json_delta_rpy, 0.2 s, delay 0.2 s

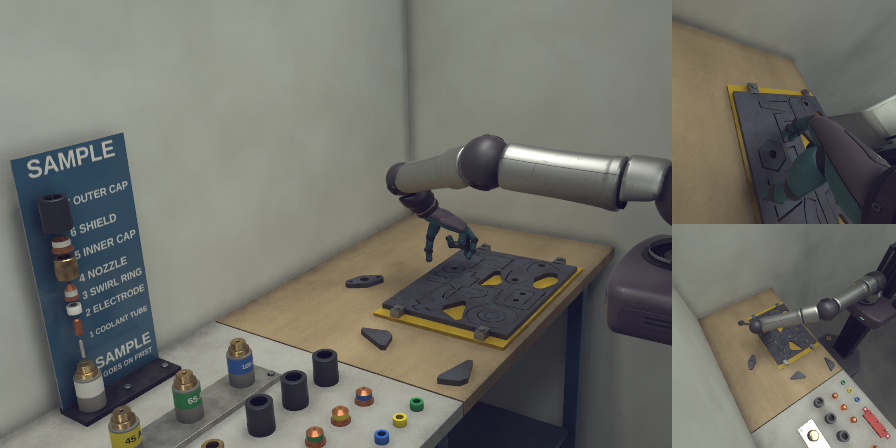R 633 -239 60, 2 -1 -100, -71 -70 0, 80, tips 15 -1 124, 23 94 125, 7 94 125, -10 40 66, -22 39 60. Base. Camera -159 1220 723, 58 -75 -33, -80 -60 -6

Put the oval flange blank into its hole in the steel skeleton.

{"arm": {"position": {"x": 21.9, "y": 18.4, "z": -0.7}, "rotation": {"roll": 0.1, "pitch": 0.2, "yaw": 11.5}}}
